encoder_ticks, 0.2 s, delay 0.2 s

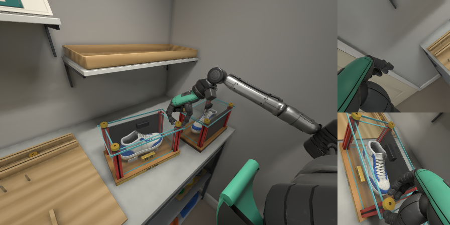R joints 139 102 -120 110 102 -70 -26, 426 -414 179, 0 -1 -100, 82 58 -1, 28, tips 15 25 124, 24 68 125, 6 68 125, -10 42 63, -22 40 57. L joints 93 74 -33 96 81 -107 15, 443 427 421, 0 1 -100, -100 0 0, 96, tips 15 12 123, 21 -106 124, 4 -106 125, -13 -107 122, -28 -104 102. Torso joints 241. Base. Head -42 26. Camera 126 -61 496, 61 -60 -52, -66 -75 9
3633,3211,678,3305,3203,1256,1747,28,15,25,124,24,68,125,6,68,125,-10,42,63,-22,40,57,3105,2889,1668,3143,2964,829,2223,96,15,12,123,21,-106,124,4,-106,125,-13,-107,122,-28,-104,102,241,0,0,2048,1573,2342

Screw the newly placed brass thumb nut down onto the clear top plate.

3565,2999,643,3053,3524,1058,1119,28,14,26,124,24,68,126,7,68,125,-10,41,65,-21,39,59,3104,2889,1668,3143,2964,830,2222,96,15,12,123,21,-106,124,4,-106,125,-13,-107,122,-28,-104,102,241,0,0,2048,1574,2342
